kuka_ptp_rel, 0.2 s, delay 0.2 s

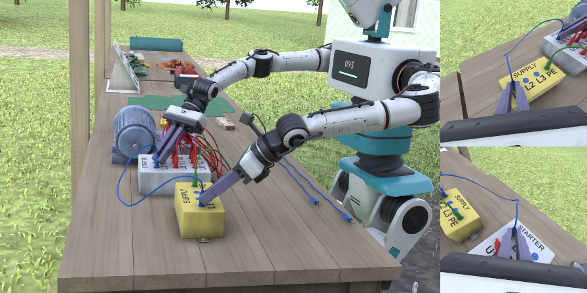R joints 87 1 -105 40 91 -34 12, 757 42 915, 60 38 -70, 53 -85 0, 11. L joints 87 50 -100 62 119 -38 -35, 708 334 915, 59 -38 -71, -53 -85 0, 11. Torso joints 350. Base. Camera 1062 1375 1369, -33 -90 -29, -94 32 7

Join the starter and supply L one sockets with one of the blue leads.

R: PTP_REL {A1 -0.37, A2 -0.54, A3 0.38, A4 -1.15, A5 0.43, A6 -0.14, A7 -0.98}
R: GRIP(25.0)
L: PTP_REL {A1 -0.22, A2 -0.25, A3 0.13, A4 -0.47, A5 0.19, A6 -0.08, A7 -0.30}
L: GRIP(26.5)
